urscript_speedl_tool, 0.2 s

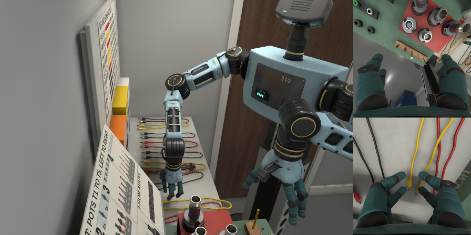R 20 787 772, -1 100 0, 38 0 -93, 25, tips 19 -20 131, 19 21 131, -19 21 131, -19 -21 131. L 258 471 458, 0 100 0, -60 0 80, 112, tips 19 66 131, 19 -66 131, -19 -66 131, -19 66 131. Base. Camera 1646, 3 49 87, 100 -5 0

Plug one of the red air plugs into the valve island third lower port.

speedl(in_tool([0.000, 0.000, 0.000, 0.00, 0.00, 0.00]), a=5) # right
rq_move(199) # right
set_thumb([0.000, 0.000, 0.000]) # right
set_index([0.000, 0.000, 0.000]) # right
set_middle([0.000, 0.000, 0.000]) # right
set_ring([0.000, 0.000, 0.000]) # right
speedl(in_tool([0.000, 0.000, 0.000, 0.00, 0.00, 0.00]), a=5) # left
rq_move(0) # left
set_thumb([0.000, 0.000, 0.000]) # left
set_index([0.000, 0.000, 0.000]) # left
set_middle([0.000, 0.000, 0.000]) # left
set_ring([0.000, 0.000, 0.000]) # left
set_base([0.000, 0.000, 0.00])
